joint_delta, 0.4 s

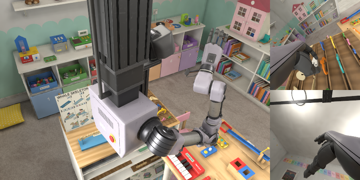R joints 57 6 132 -152 57 -170, 461 -76 909, 87 49 4, -3 -3 100, 96, tips 15 -12 123, 26 105 124, 5 106 125, -16 106 122, -40 102 103. L joints 0 18 91 9 -53 15, 489 404 121, 3 0 -100, -98 -20 -3, 14, tips 15 -26 125, 22 -66 125, 5 -44 74, -11 -40 66, -27 -38 59. Torso joints 633. Base. Camera -400 -594 1388, 48 60 -64, 79 -61 2

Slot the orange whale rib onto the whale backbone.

R500500500501500500500t500500500i500500500r500500500 L538501439554530413501t500500500i500500500m500500500r500500500l500500500 B500500500
